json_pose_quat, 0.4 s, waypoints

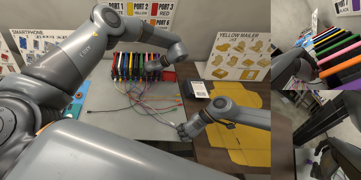R 285 -174 25, 8 24 -97, -87 48 4, 8, tips 17 29 108, 25 63 109, 6 44 74, -13 41 67. L 550 87 94, 9 17 -98, 40 -91 -12, 0, tips 15 -37 124, 24 -52 125, 6 -49 124, -14 -43 57. Base. Head 18 58. Camera 113 21 576, 51 17 -84, 31 -95 0
{"right": {"position": [0.285, -0.174, 0.025], "rotation": [0.098, -0.502, 0.855, 0.083], "gripper": 0.008, "thumb": [0.017, 0.029, 0.108], "index": [0.025, 0.063, 0.109], "middle": [0.006, 0.044, 0.074], "ring": [-0.013, 0.041, 0.067]}, "left": {"position": [0.550, 0.087, 0.094], "rotation": [0.076, -0.975, -0.199, -0.063], "gripper": 0.000, "thumb": [0.015, -0.037, 0.124], "index": [0.024, -0.052, 0.125], "middle": [0.006, -0.049, 0.124], "ring": [-0.014, -0.043, 0.057]}, "base": [0.000, 0.000, 0.000], "head": [0.318, 1.005]}

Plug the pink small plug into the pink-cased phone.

{"right": {"position": [0.286, -0.174, 0.024], "rotation": [0.097, -0.502, 0.856, 0.083], "thumb": [0.018, 0.029, 0.108], "index": [0.025, 0.062, 0.109], "ring": [-0.013, 0.041, 0.066]}, "left": {"position": [0.553, 0.088, 0.094], "rotation": [0.077, -0.975, -0.199, -0.063], "thumb": [0.020, -0.060, 0.114], "index": [0.023, -0.040, 0.120], "middle": [0.006, -0.041, 0.118], "ring": [-0.014, -0.042, 0.059]}, "head": [0.319, 1.005]}
